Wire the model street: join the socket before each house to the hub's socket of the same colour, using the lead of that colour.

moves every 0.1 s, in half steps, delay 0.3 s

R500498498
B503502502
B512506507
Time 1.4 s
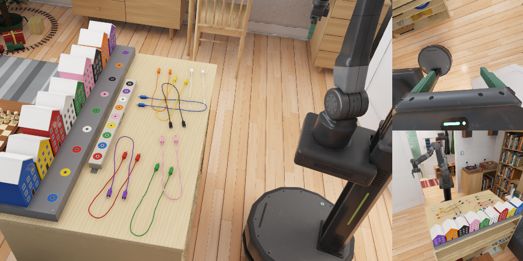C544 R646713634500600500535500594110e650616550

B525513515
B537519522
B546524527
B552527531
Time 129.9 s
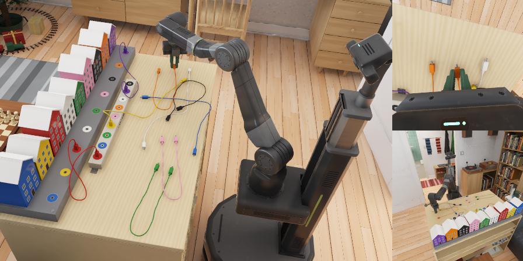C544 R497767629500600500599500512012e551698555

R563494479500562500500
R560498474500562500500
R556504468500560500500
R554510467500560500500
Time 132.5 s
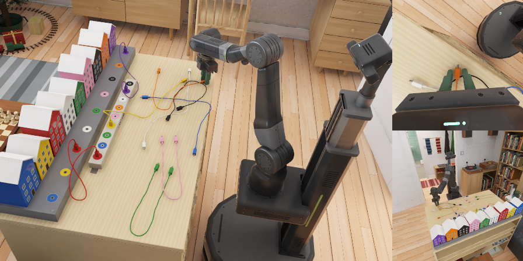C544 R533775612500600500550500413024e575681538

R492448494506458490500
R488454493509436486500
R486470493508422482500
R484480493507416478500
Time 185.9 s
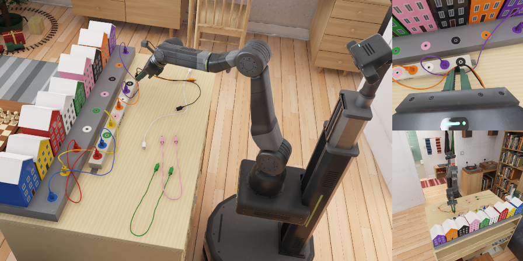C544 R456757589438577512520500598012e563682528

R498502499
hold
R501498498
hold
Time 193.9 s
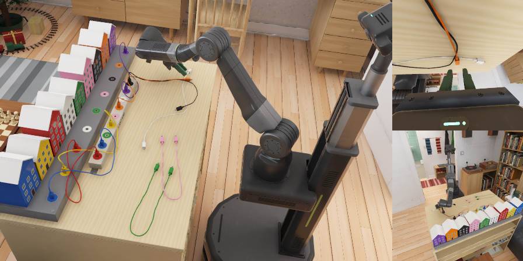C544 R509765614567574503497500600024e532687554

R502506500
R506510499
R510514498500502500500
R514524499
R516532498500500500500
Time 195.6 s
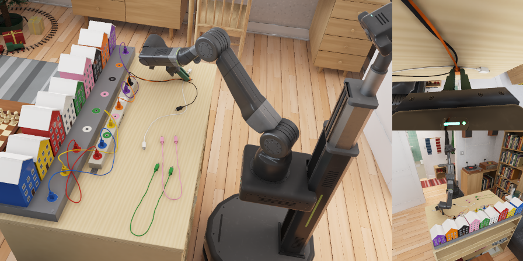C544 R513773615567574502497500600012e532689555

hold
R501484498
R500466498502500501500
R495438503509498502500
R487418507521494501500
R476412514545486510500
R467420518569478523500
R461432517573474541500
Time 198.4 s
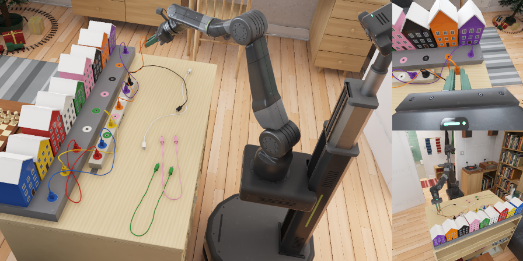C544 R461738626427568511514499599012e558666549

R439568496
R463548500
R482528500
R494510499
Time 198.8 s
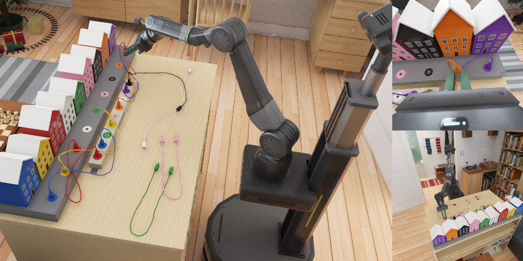C544 R439749621427567510514500599012e543676552

hold
R501498498
hold
hold
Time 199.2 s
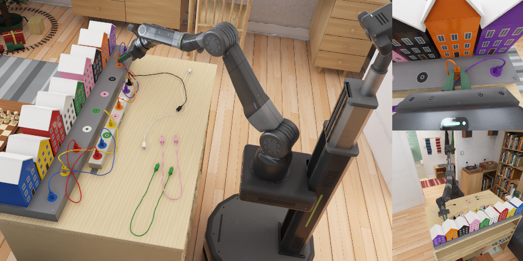C544 R433757621427567510514500599012e538682554

hold
hold
hold
R501496496
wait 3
R502504500
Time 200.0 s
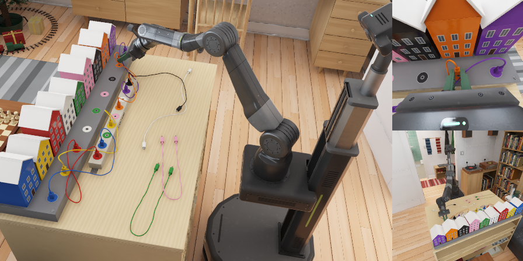C544 R433757621427567510514500599012e538682554

R502508500
R502510500
R501510498
R501516498
R501520498
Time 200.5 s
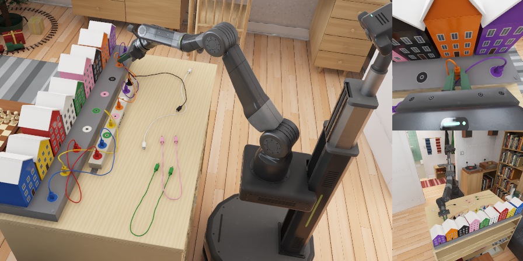C544 R433758621427567510514500599012e538682554

R501524498500500500500
R501530498
R501530498
R501520498
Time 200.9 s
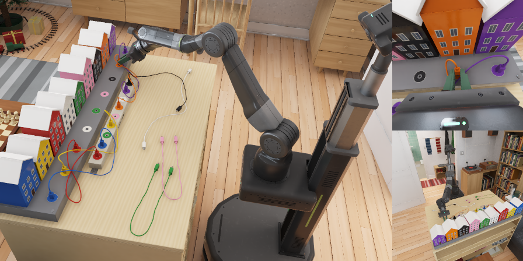C544 R433760621426566511514500599012e537683554

R501508498
R501496498
R501494498
hold
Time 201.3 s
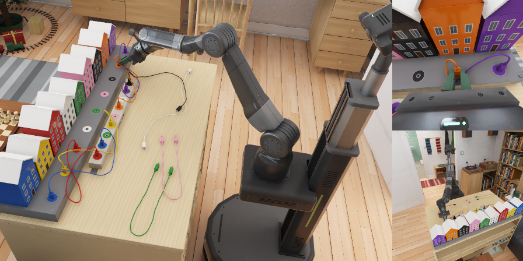C544 R433762621425565511514500599012e537683555

hold
hold
R501494498500500502512
hold
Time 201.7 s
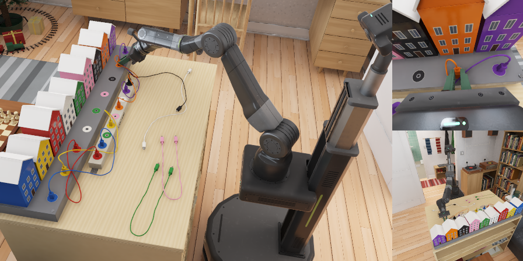C544 R433762621427567510514500599012e537683554

R501496498
R501498498500500500500
R503498497
R512490497
R525478494
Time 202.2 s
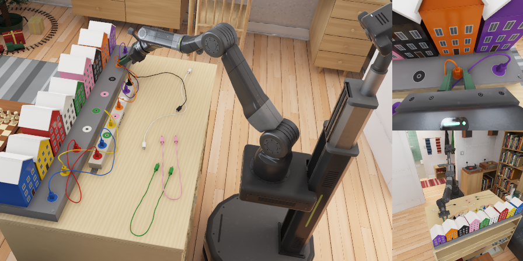C544 R433761621426567510514500599024e537683554

R547460489498502500500
R570446482490504500500
R589444467470512503500
R598452455449520504500
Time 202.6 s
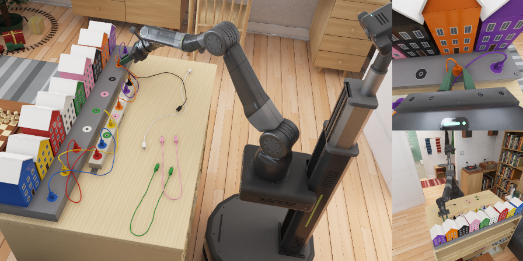C544 R437759621426567510514500599024e539681554

R596468445433528501500
R587482441419532496500
R578492439416532491500
R576496439416532485500
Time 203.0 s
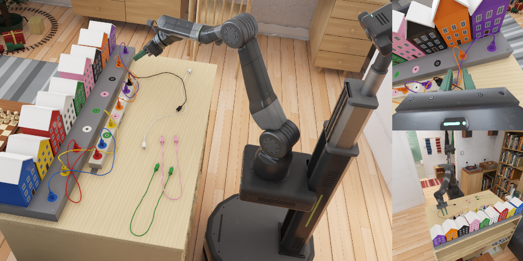C544 R455748613425567501525526593024e553669549

R576496439416532476500
R576496439418532472500
R576496439422534465500
R576496439425532458500
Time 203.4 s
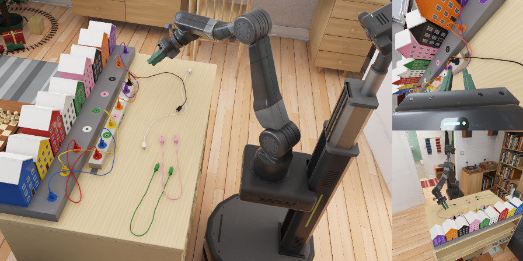C544 R472746601428566478548569554024e563663547

R574498440428532453500
R575498442431532448500
R574504438435532443500
R571514434440530438500
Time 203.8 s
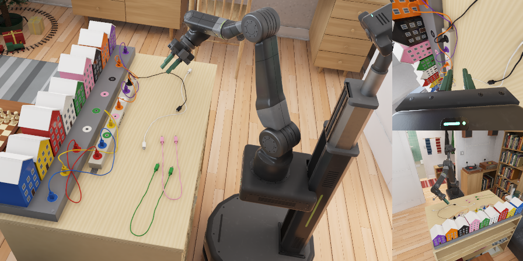C544 R488746589438566457573568498024e569660545

R560542431450526442500
R543568430462520451500
R519576442479512470500
R501566461491506486500
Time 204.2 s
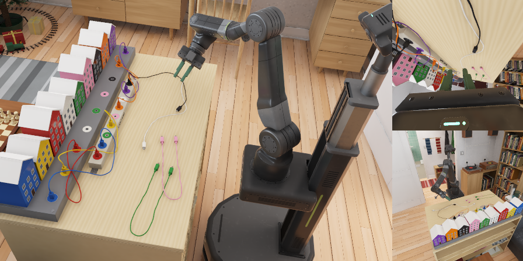C544 R503748576453565440587524457024e572659543

R497546478
R498524490
R499508496
hold
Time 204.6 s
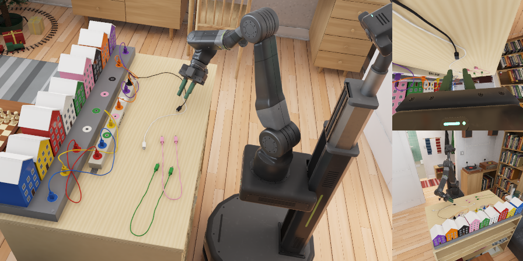C544 R506763565460564434585500448024e568661545

hold
hold
R501506496
R498516492
R495530487
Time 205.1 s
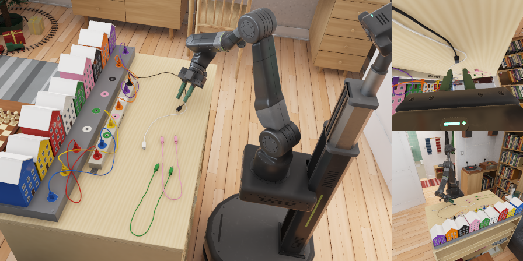C544 R506765565460564434586500448024e566662546

R492536483
R492532485
R496522491
R499510494
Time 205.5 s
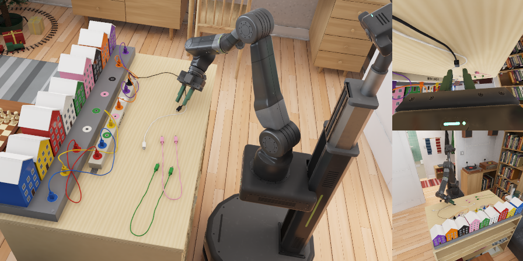C544 R505769563460564434586500448024e565663547

hold
hold
R502498500502500500476
hold
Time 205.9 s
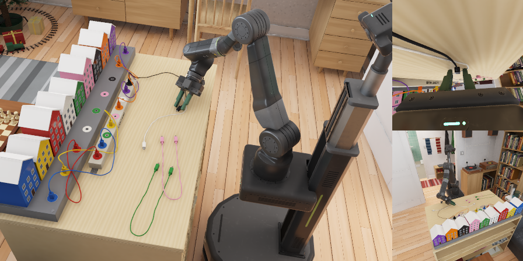C544 R504774561460564434586500448024e562665549

hold
hold
hold
hold
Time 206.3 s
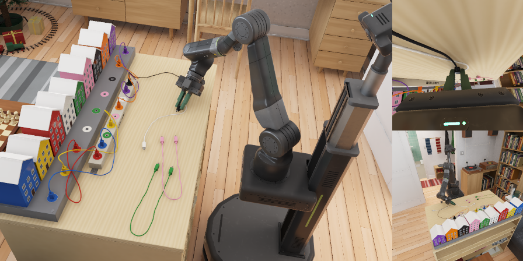C544 R504773562461565435586500448012e562664549

R501486498
R500466500
R499436506501498504500
R497414515506496509500
R493398532518488523500
R485396551531480538500
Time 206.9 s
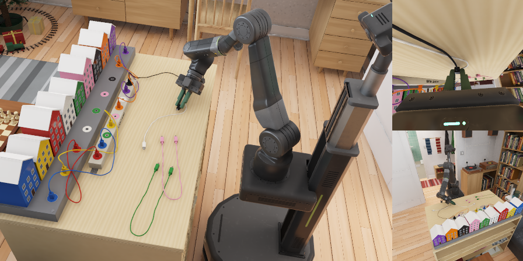C544 R504770562460565435585500448012e563663547

R471410562544474549500
R456428568556470555500
R444446568564466555500
R438456568569464550500
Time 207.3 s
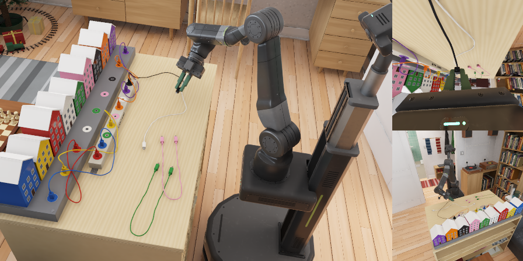C544 R502750569455566440588520457012e572658540

R431464565572462543500
R424470563575462538500
R414478555577460531500
R407486542580460525500
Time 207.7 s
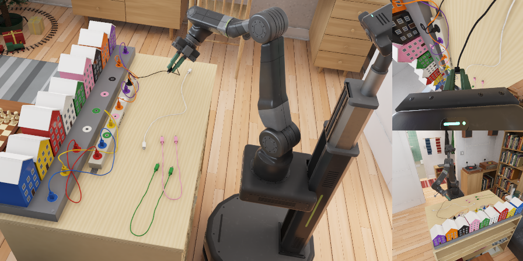C544 R491738584442569457577564498012e573657539

R399500524580458518500
R394514504581458512500
R393530488581458504500
R395542479576458499500
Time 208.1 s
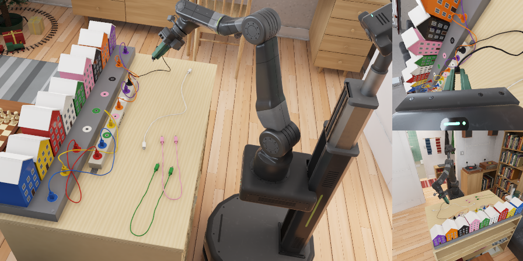C544 R473733596435573479553564556012e567659540

R397560479561466496500
R402572486544476496500
R420576492524486497500
R440570498510494498500
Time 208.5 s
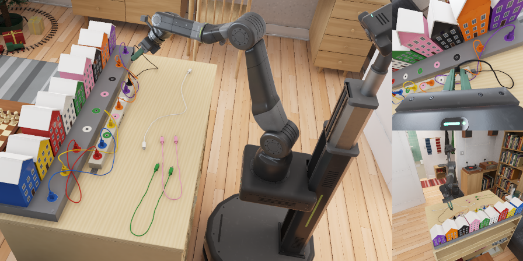C544 R450738596435576501526521594012e555663537

R463550498
R481530498
R494510499
hold
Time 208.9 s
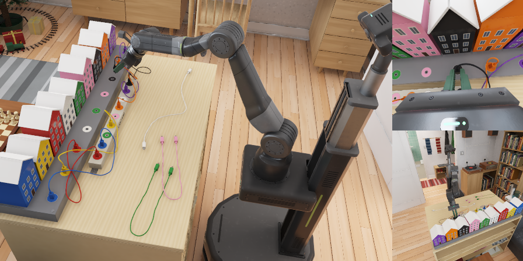C544 R432753594437577509514500599012e540673538

hold
hold
hold
R502504500
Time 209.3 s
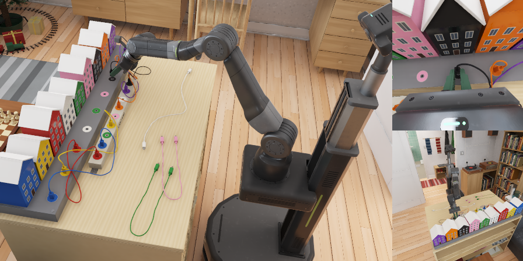C544 R430757594437577509514500599012e537676539

R502508500
R502512500
R502512500
R501516498
R501520498
R501526498500500500500
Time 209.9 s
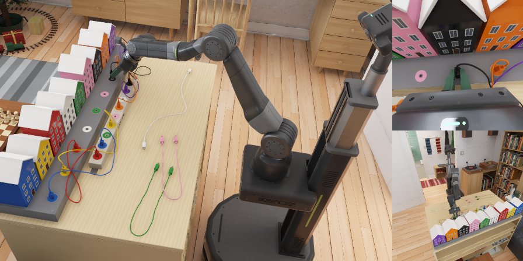C544 R430759594437577509514500599012e536676539

R501532498
R501532498
R500528498
R500510498
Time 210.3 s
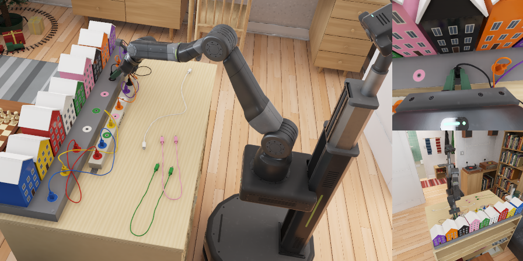C544 R430761594435575510514500599012e536677539

R500498498
R501496498
hold
hold
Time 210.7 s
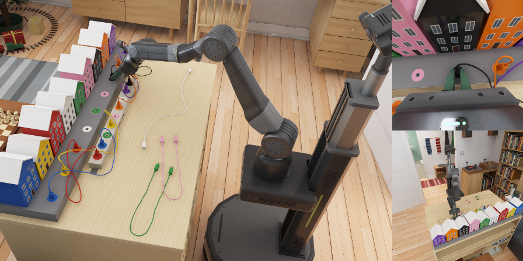C544 R430762594435575510514500599012e535677539

R502496500500500500512
hold
R502498500
hold
R501498498
hold
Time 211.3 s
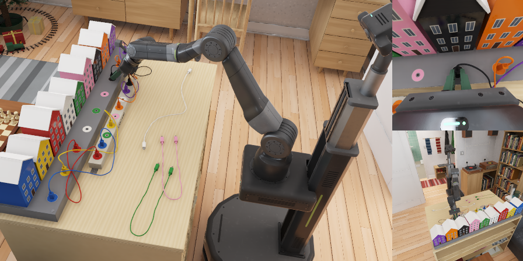C544 R430762594437577509514500599012e535677539

R505494497
R514484497
R530466497
R551446496500498500500
R574440501499490496500
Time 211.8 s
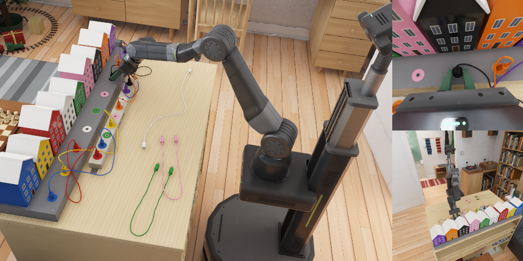C544 R430762594436577509514500599024e535677539

R597446512500478490500
R609460526500464482500
R614476539502450473500
R615490545504440466500
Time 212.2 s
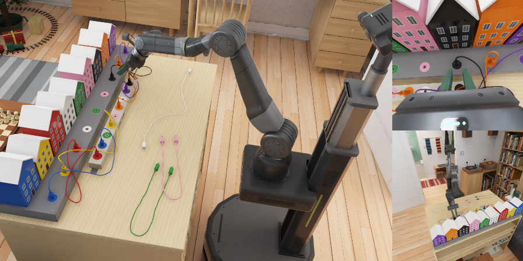C544 R440752594437577507511500599024e545669537

R618496547511438458500
R618498547517438451500
R616498547526438445500
R612498548536442444500
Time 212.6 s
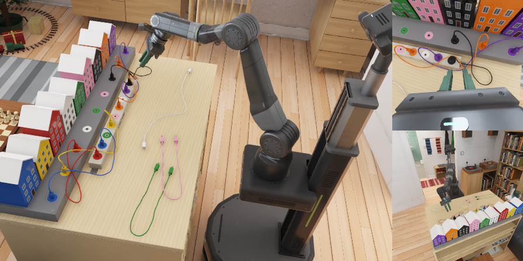C544 R463747602452587490478499598024e553667543

R605498543545444444500
R598506541551448447500
R590516543560454449500
R580532545567462452500
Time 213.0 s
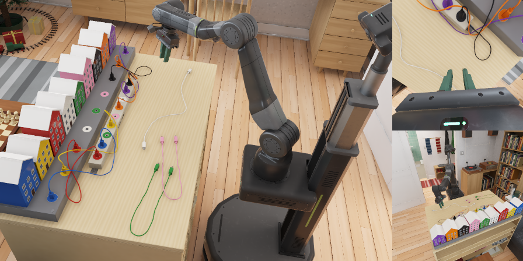C544 R487746612491599495438499578024e552668547

R565550542571470453500
R543562535563478463500
R525564527547486475500
R515552519528494487500
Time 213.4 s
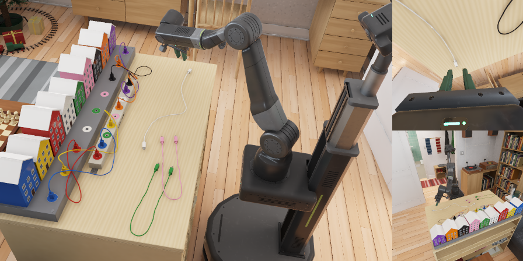C544 R506750622523590537416499553024e554664540

R509532510513498495500
R505512505
hold
hold
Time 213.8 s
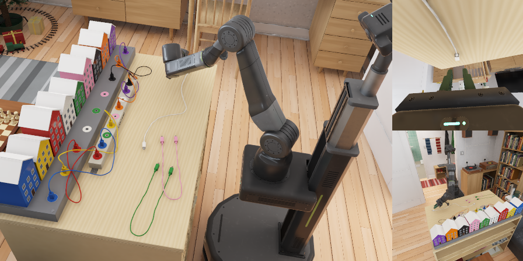C544 R513763628533566568410500544024e549669542

hold
R502506501
R505516505
R507530511
R507538513
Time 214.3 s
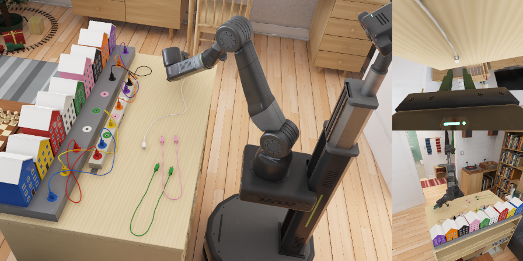C544 R513764629533564569410500544024e548669543

R509534510
R508520506
R505508503
R502502500
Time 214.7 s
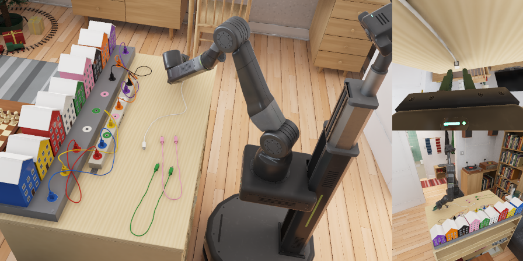C544 R514770631533564569410500544024e546672546

hold
R501498498500500500476
hold
hold
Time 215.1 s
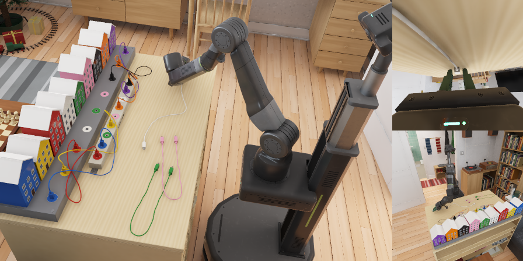C544 R515774633533564569410500544024e545674548

hold
hold
hold
hold
